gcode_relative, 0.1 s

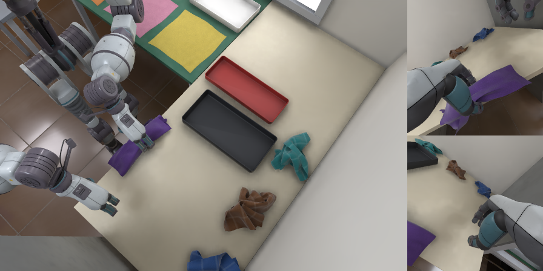R 458 -272 112, -1 0 -100, 100 8 -1, 39, tips 21 28 153, 30 88 155, 6 88 155. L 377 -50 19, 13 -2 -99, -99 1 -13, 46, tips 21 -21 154, 30 -87 155, 6 -88 155. Base. Camera 784 -165 1047, -21 27 -94, 78 63 0

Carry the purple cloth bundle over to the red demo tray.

T1 G91 G1 X0.0 Y0.0 Z0.0 A0.0 B0.0 C0.0 S38.7
T2 G91 G1 X0.0 Y0.0 Z1.1 A0.0 B0.0 C0.0 S31.2
